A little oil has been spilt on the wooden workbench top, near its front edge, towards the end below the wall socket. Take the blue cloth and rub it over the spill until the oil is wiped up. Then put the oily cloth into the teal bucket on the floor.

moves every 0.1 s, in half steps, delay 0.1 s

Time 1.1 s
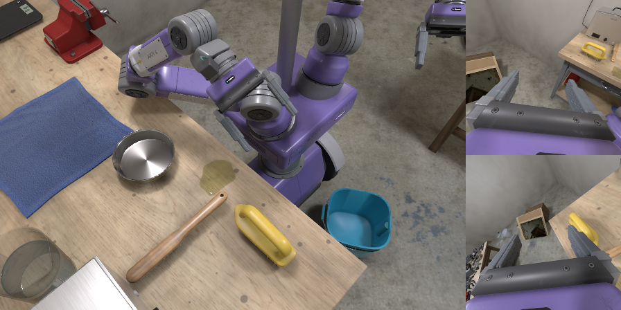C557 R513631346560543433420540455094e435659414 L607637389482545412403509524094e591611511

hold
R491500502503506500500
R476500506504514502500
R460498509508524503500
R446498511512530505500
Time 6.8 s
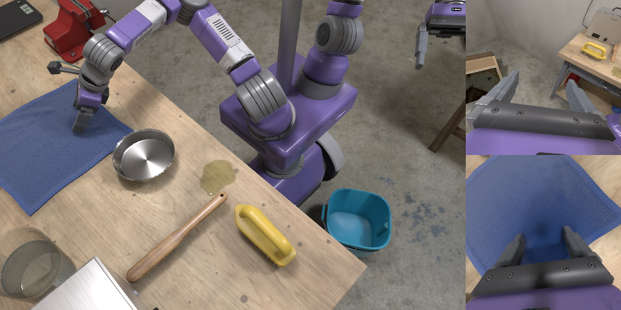C557 R389684401443582488478500598069e465645469 L608637389482545412403509524094e591611511

R500502500500500500490
R500502500500500500490
R500502500501500499490
R500502500501500499490
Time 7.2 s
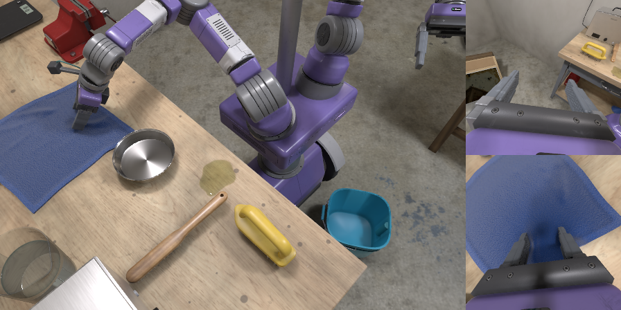C557 R389684401444582488478500598049e465645469 L608637389482545412403509524094e591611511

R500502500499500499490
R500502500499500499490
R499502501500500500490
R500502500500500500490
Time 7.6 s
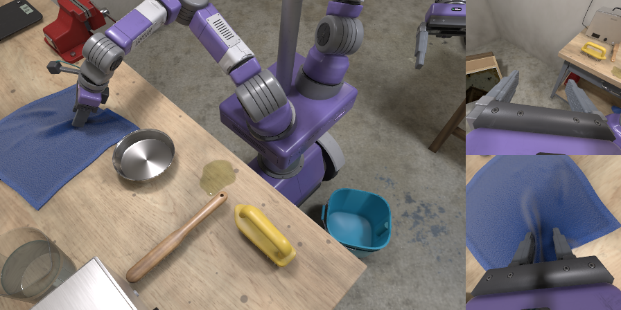C557 R389684401444582487478500598030e465645469 L608637389482545412403509524094e591611511

R500502500500500500490
R500502500500500500490
R500502500500500500490
R500502500501500499490
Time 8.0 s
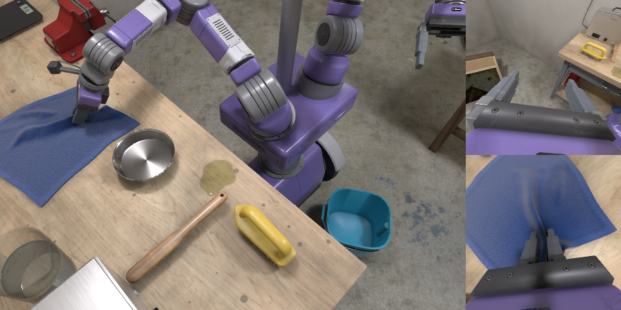C557 R389684401444582487478500598011e465645469 L608637389482545412403509524094e591611511

R500502500501500499492
R500502500500500500495
hold
hold
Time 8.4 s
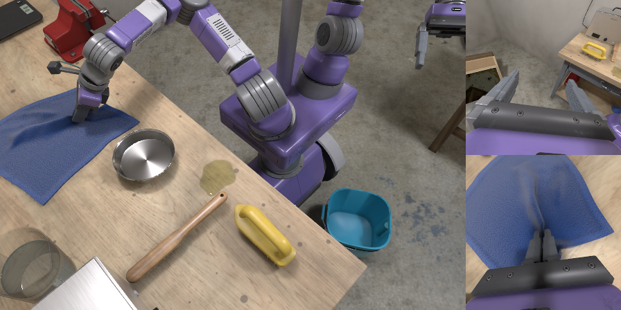C557 R389684401443582487478500598007e465645469 L608637389482545412403509524094e591611511

hold
R508476503
R518448505
R529418506
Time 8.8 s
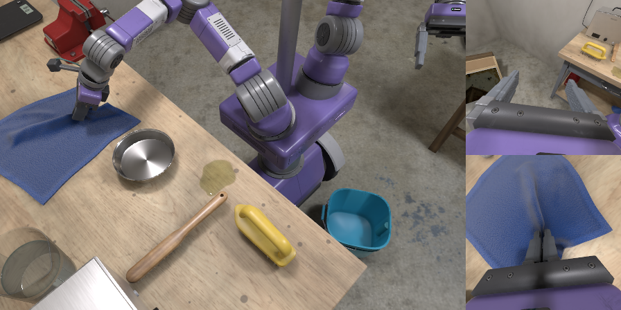C557 R391676402444582488478500598007e467643469 L607637389482545412403509524094e591611511

R539404511e529466496
R550402517500498497500e532472503
R560410522502494496500e536478508
R569418530502490496500
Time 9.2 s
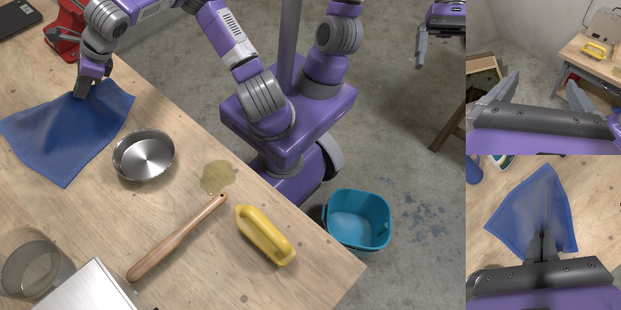C557 R403656406445583486475500597007e474636470 L607637389482545412403509524094e591611511

R576428534503486495500
R581432537503484495500
R584436537505484493500
R589440536505484493500
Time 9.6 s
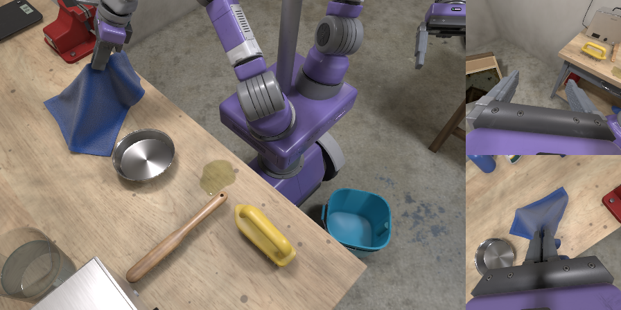C557 R418643413450585483466499594007e484634474 L607637389482545412403509524094e591611511

R593448532505482493500
R601460523505482493500
R607472509503480492500
R611490495503480492500
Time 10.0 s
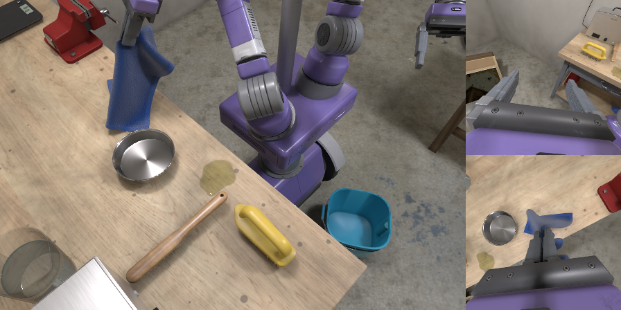C557 R440634418456587479453498588007e493634477 L607637389482545412403509524094e591611511

R612506481503482492500
R607524469505482493500
R600536459505482493500
R595544453503484492500
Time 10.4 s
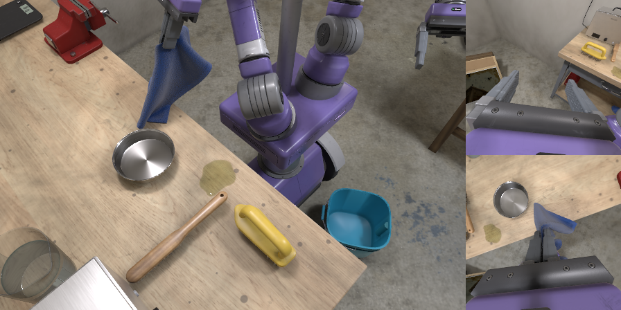C557 R465639410464590477441497581007e499635479 L607637389482545412403509524094e591611511

R592550450503486492500e518498502
R591552449502486493500e520494498
R589552447502484493500e517490495
R588552446502484493500e510486491
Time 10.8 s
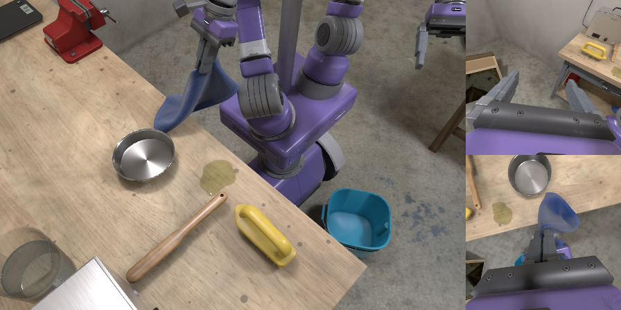C557 R484650399470592475433498574007e503633479 L607637389482545412403509524094e591611511

R587552444502486493500e508480485
R582554438502484493500e503470476
R571558429502484493500e498460464
R549560419500490494500e500448449
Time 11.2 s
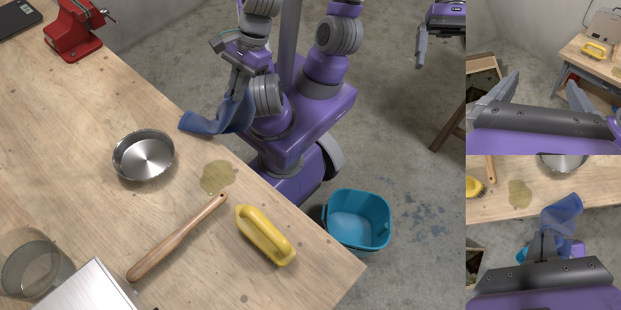C557 R500661386476594475425499566007e505626474 L607637389482545412403509524094e591611511

R525558411e502442434
R501556405e502438421
R483556406499498499500e498442413
R469554420e495454422
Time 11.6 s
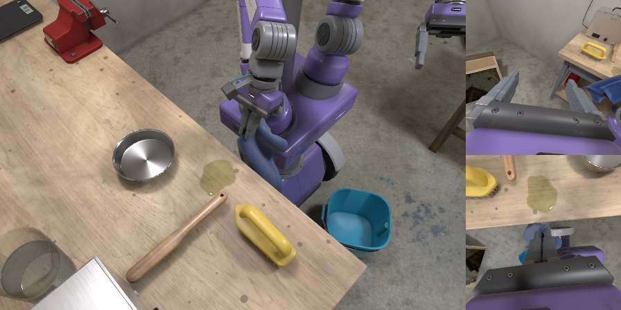C557 R501672368477594475425499566007e505613457 L608637389482545412403509524094e591611511

R463554437e494466433
R458550447
R452544449
R442528444
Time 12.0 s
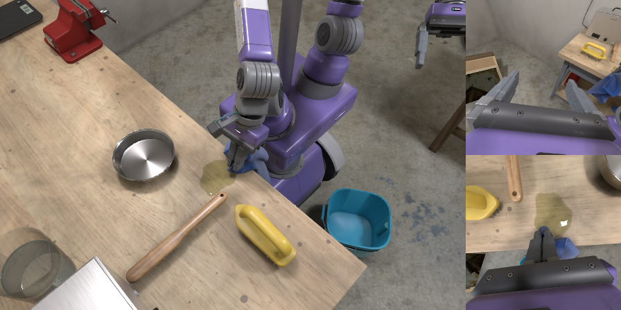C557 R491683355478594474424500566007e503607443 L608637389482545412403509524094e591611511

R434514438
R428512431e485484423
R429512432
R440512444
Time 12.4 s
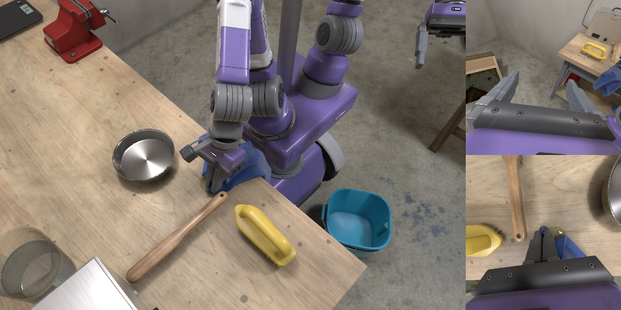C557 R477683341478594474424500566007e499604428 L608637390482545412403509524094e591611511

R454512461
R473512476
R488512489
hold
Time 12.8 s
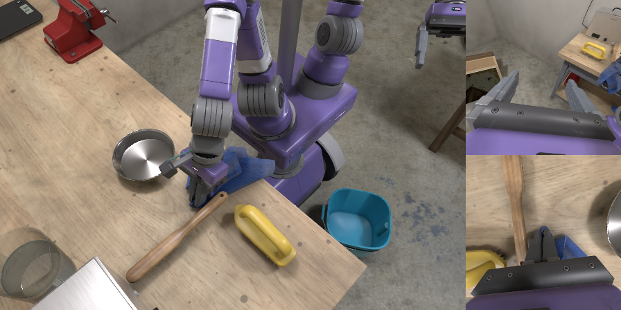C557 R473682337478594474424500565007e497603422 L608637390482545412403509524094e591611511

hold
hold
hold
hold
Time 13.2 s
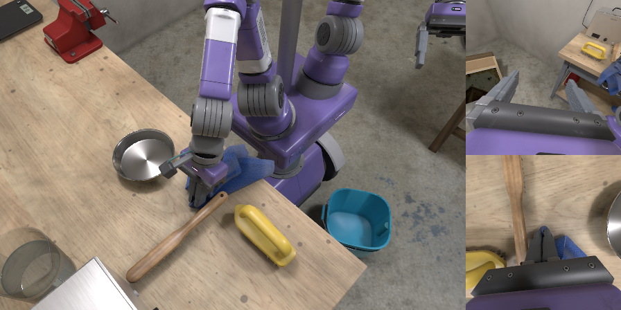C557 R473682337478594474424500565007e497603422 L608637390482545412403509524094e591611511

R521512527
R546510555
R566510580e528510580
R573512588e530516585
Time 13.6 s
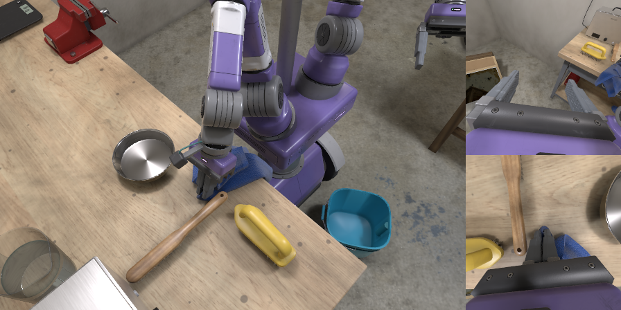C557 R481682347477593473424500565007e500604433 L607637389482545412403509524094e591611511

R570512582e526522584
R556512568
R507512523
R459512475
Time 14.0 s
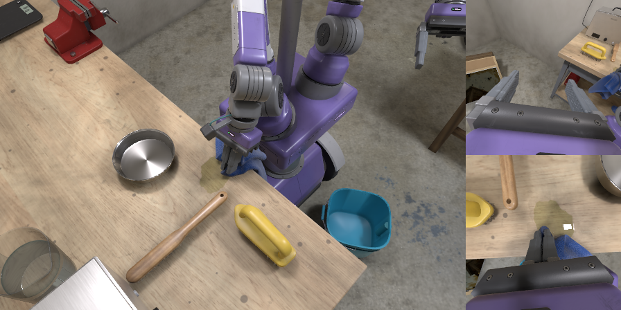C557 R489682358477594473424500565007e504608446 L608637390482545412403509524094e591611511

R425510443
R413510430e477478416
R416510433e479484417
R430510445
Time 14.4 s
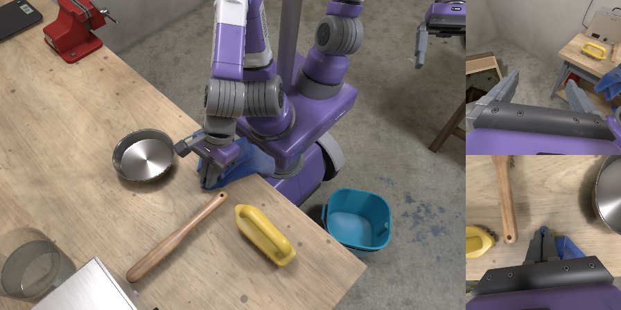C557 R473683344478594474424500565007e499604431 L608637390482545412403509524094e591611511

R476510492
R526510541
R559510576
R571510589e533520591
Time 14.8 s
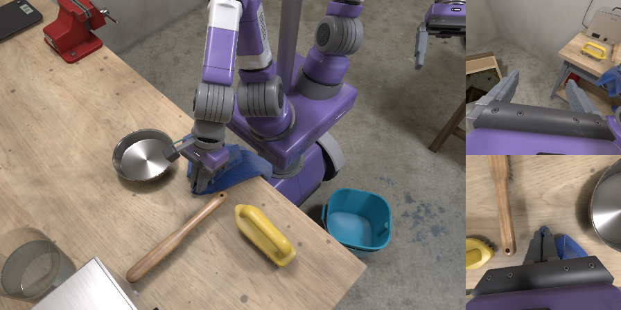C557 R477682350477594473424501565007e500606437 L607637389482545412403509524094e591611511

R569512583e533526588
R554512570
R508510525
R459510475
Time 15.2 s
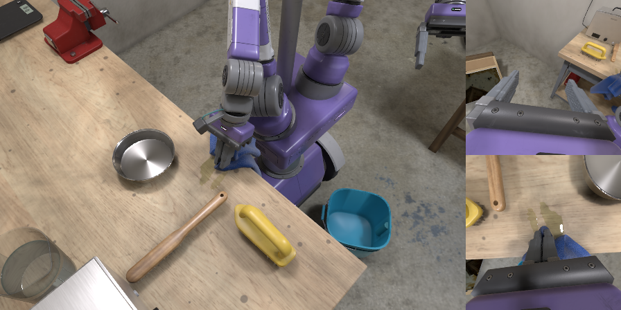C557 R486682362477593473424500565007e504610451 L608637390482545412403509524094e591611511

R426510440
R413510430e473474412
R416510433e475480415
R429510448
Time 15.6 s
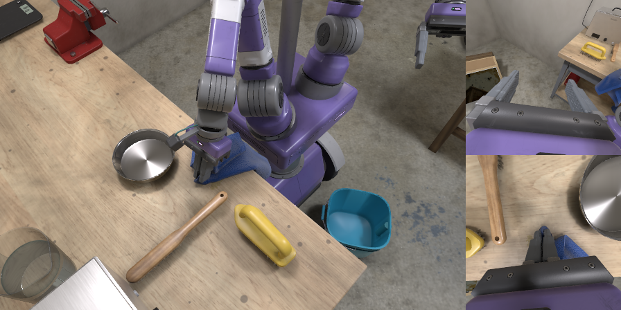C557 R469683348478594474424500566007e498605435 L608637390482545412403509524094e591611511

R475510493
R523510538
R555510571
R565510579e535522584
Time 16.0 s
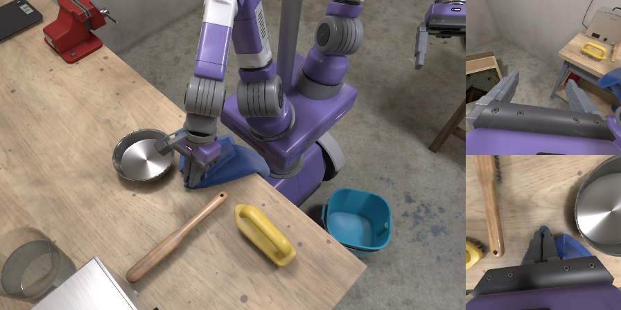C557 R472682354477594473424500565007e500607440 L607637389482545412403509524094e591611511

R542512553
R517512522
hold
hold
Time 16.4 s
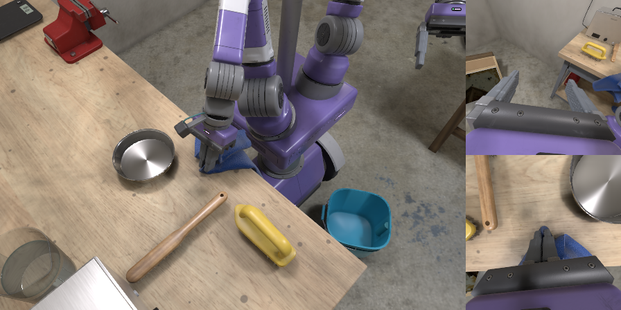C557 R477682360477593473424500565007e503609448 L607637389482545412403509524094e591611511

hold
hold
R526510533
R542510553
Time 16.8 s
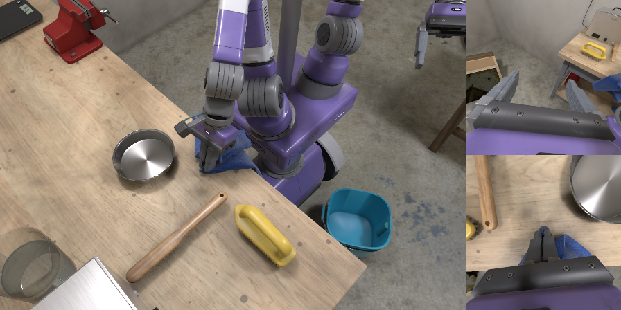C557 R479682362477593473424500565007e503610450 L607637389482545412403509524094e591611511

R513510526
R469512480e489484464
R441510448e480470432
R431510441
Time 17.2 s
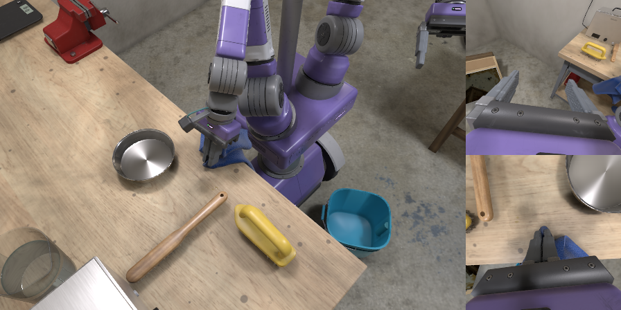C557 R476682361478594474424500566007e502609447 L608637389482545412403509524094e591611511

R433510442
R443510454
R482510489
R525510528
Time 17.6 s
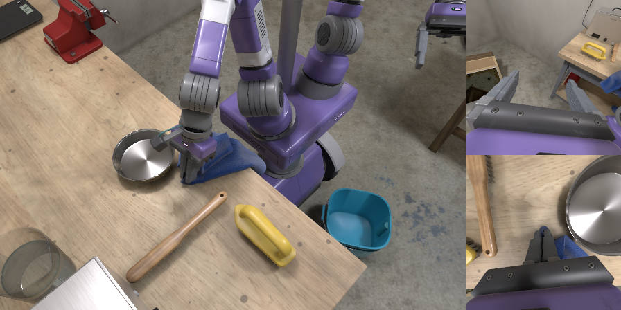C557 R467682353478594474424500565007e497606438 L607637389482545412403509524094e591611511

R554510554e531516558
R563510565e534522569
R561512563e530526567
R559508554e525528561
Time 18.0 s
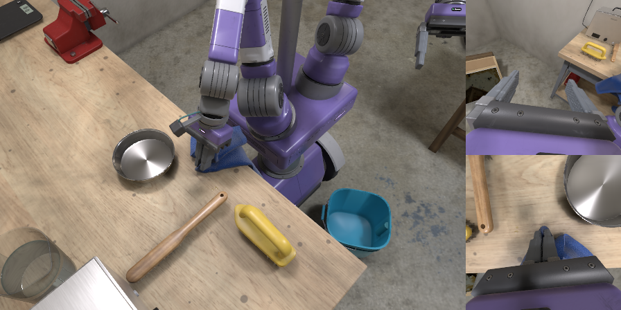C557 R478682364477593473424500565007e504610452 L608637389482545412403509524094e591611511

R569488538e519522545
R580468520e515514526
R586460506e515508514
R591462502501498499500e512504505
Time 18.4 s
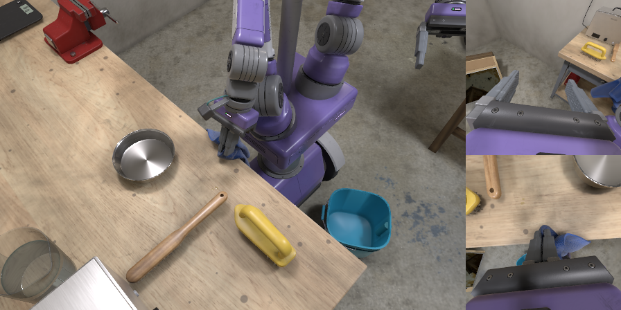C557 R494677369477594474424500566007e508614459 L607637389482545412403509524094e591611511

R592470495499486499500
R592480485497474500500
R592486480496468501500e485490484
R593486476496466501500e490486477
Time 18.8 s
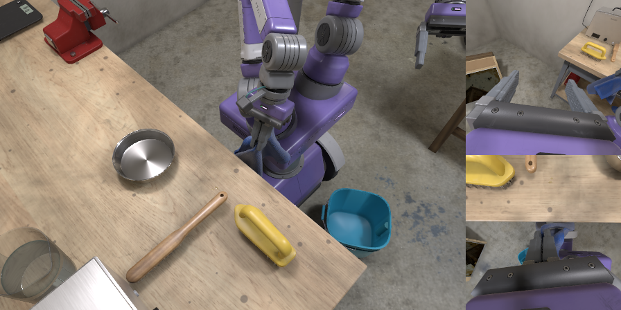C557 R516672366481593468414500551007e507613457 L607636389482545412403509524094e591611511

R594486473496464501500e491484468
R591486473496466501500e494482463
R575488479496472501500
R555492486496480501500
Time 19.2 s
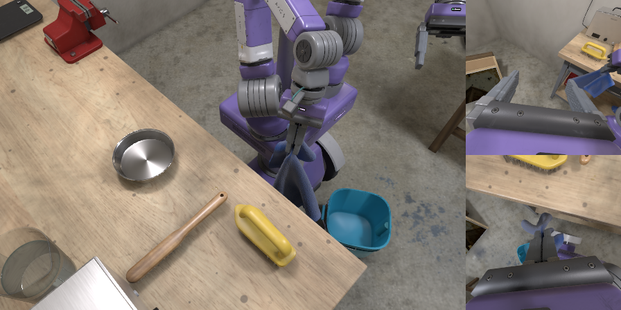C557 R533669360487592462405499531007e506609450 L608637389482545412403509524094e591611511

R529496493497490500500
R510498496499496499500
hold
hold
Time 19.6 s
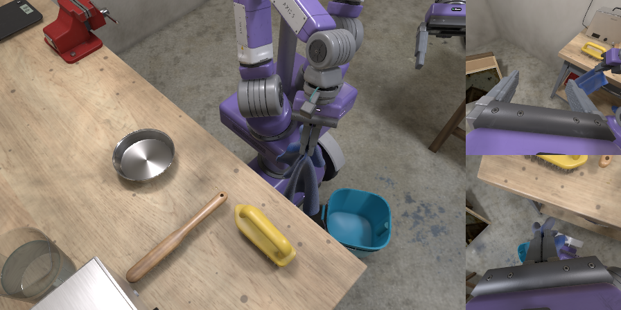C557 R535669360488591461404500528007e506609448 L607637389482545412403509524094e591611511

hold
hold
hold
hold
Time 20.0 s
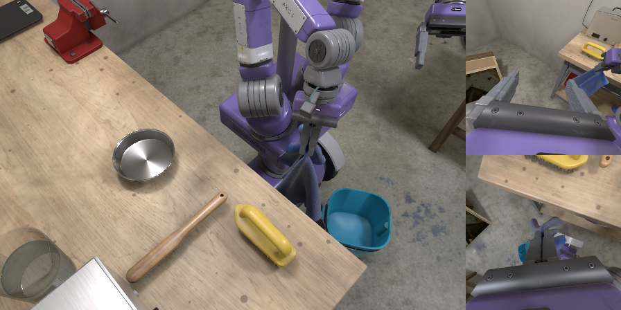C557 R535669360489591461404500528007e506609448 L607637389482545412403509524094e591611511

hold
hold
hold
hold
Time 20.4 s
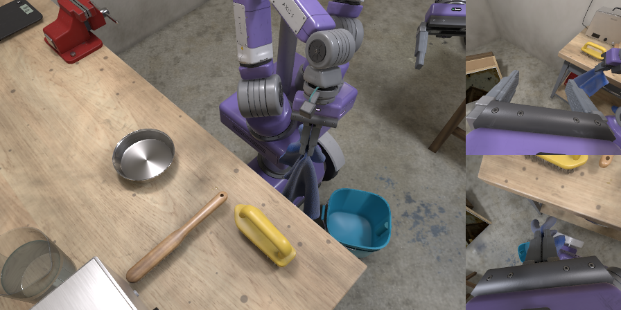C557 R535669360489591461404500528007e506609448 L607637389482545412403509524094e591611511

hold
hold
R477504502501508499500
R454506503501518499500
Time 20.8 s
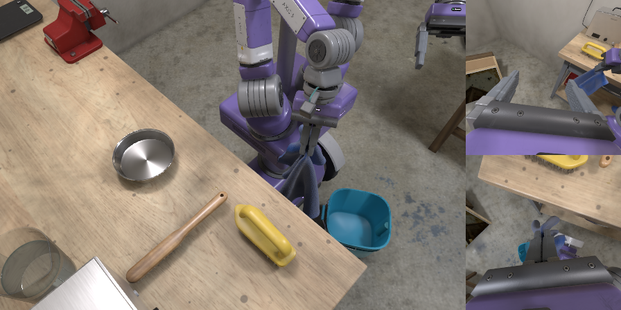C557 R533669360488591461405500530007e505609448 L608637389482545412403509524094e591611511

R435510505504526499500e510508518
R422512505504530499500e515506516
R415514506506532498500e515504514
R415514506506534498500
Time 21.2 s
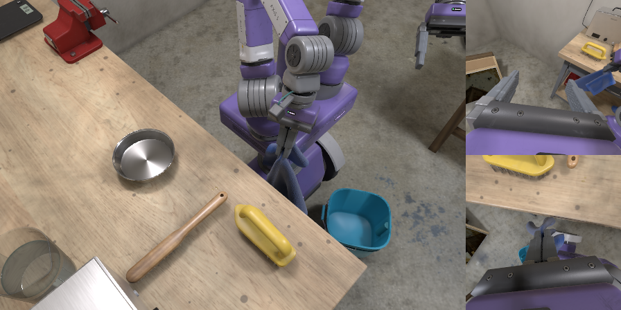C557 R518671361482593468413501549007e508610452 L608636389482545412403509524094e591611511

R419516502504532499500
R425520497503528500500
R429530486503518500500
R432536475e501484465
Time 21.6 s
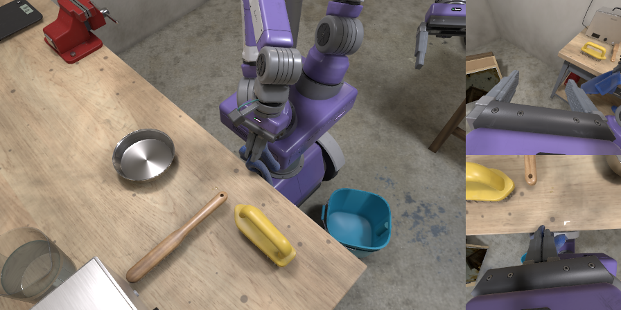C557 R501676360478594474424500565007e509609449 L608637389482545412403509524094e591611511

R438540467
R444536461
R445524453
R441512446
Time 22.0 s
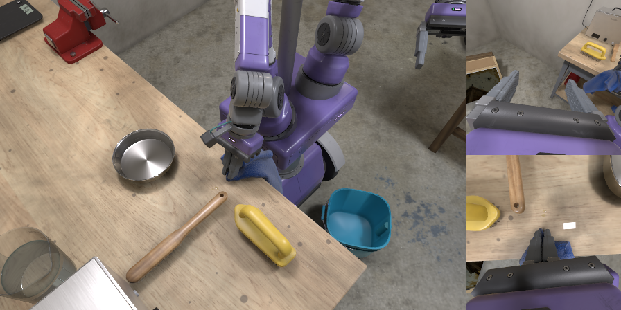C557 R487683351478594474424500565007e506605438 L608636390482545412403509524094e591611511

R440510441e483486432
R441510443e486490433
R452510452
R466510468
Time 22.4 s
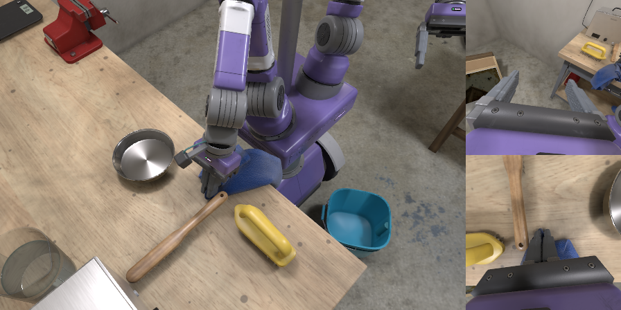C557 R477683341478594474424500565007e502603425 L608637390482545412403509524094e591611511

R496510498
R525510528
R548510551
R560510562
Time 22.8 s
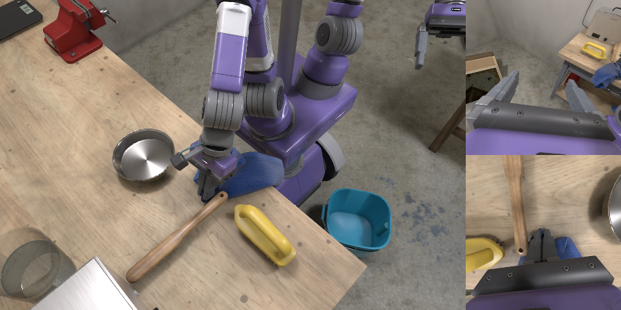C557 R480683344477594473424500565007e504604430 L607637389482545412403509524094e591611511

R563510562e529512563
R562506557e528514561
R568490552e522518558
R575472545e515518553
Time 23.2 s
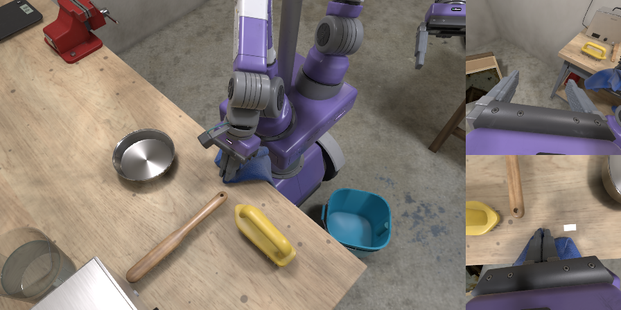C557 R495681357477594474424500565007e509607444 L607637389482545412403509524094e591611511

R583460536501500499500e513516545
R585460529500496500500e509514535
R580468517499484501500e497512524
R573476507497474500500e485508513
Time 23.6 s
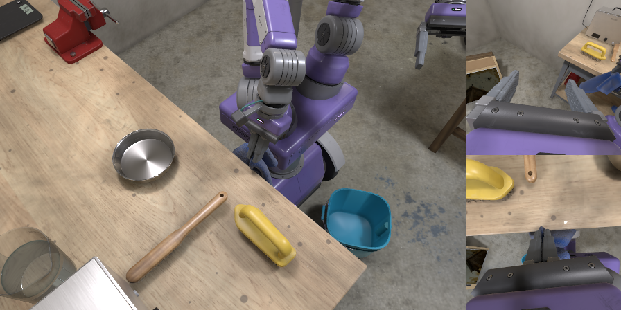C557 R512673362478593471420500560007e511610452 L608637389482545412403509524094e591611511

R574480499497468500500e481502503
R575484494496466501500
R574486493496466501500
R570486491496468501500
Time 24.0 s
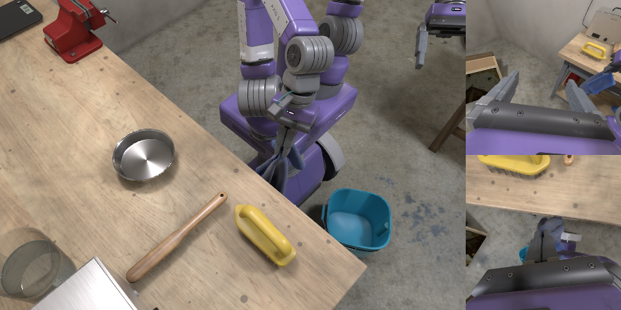C557 R526670361484592465409500541007e507610451 L608637389482545412403509524094e591611511

R557490492496474501500
R541492495497482503500
R523496498499490501500
hold
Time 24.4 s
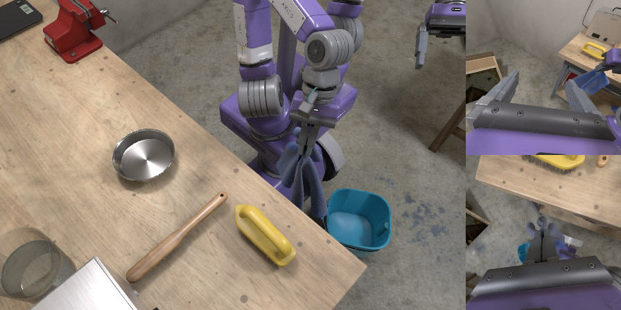C557 R535669360488591461404499528007e505609448 L608637389482545412403509524094e591611511

hold
hold
hold
hold
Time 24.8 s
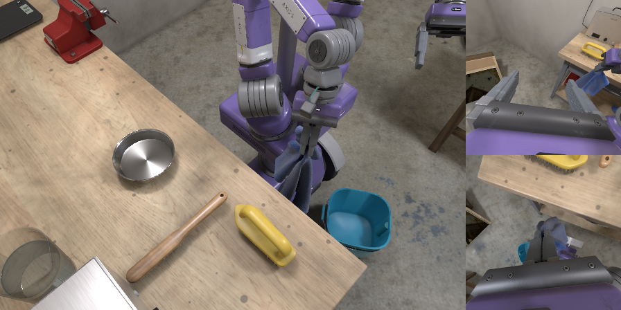C557 R535669360488591461404500528007e505609448 L607637389482545412403509524094e591611511

hold
hold
hold
hold
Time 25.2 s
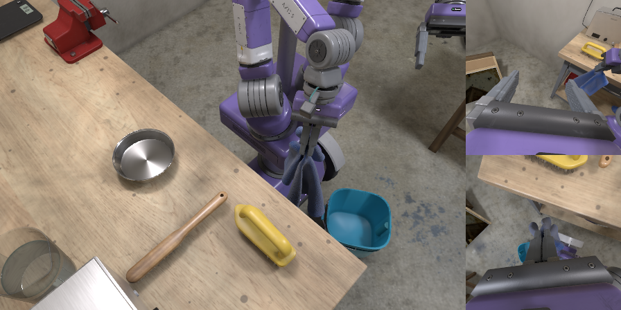C557 R535669360488591461404500528007e505609448 L607637389482545412403509524094e591611511

hold
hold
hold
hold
